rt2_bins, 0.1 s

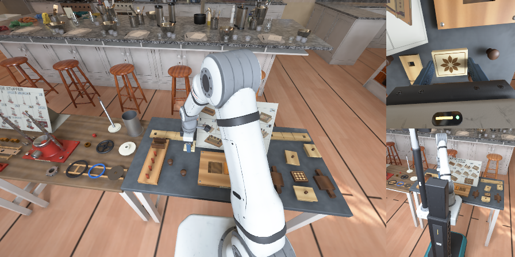R 510 217 906, 1 0 -100, -100 3 -1, 67. Base. Camera 4 157 1563, 69 6 -72, 8 -100 0

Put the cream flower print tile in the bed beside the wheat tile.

0 120 112 128 128 128 128 122 128 128 128
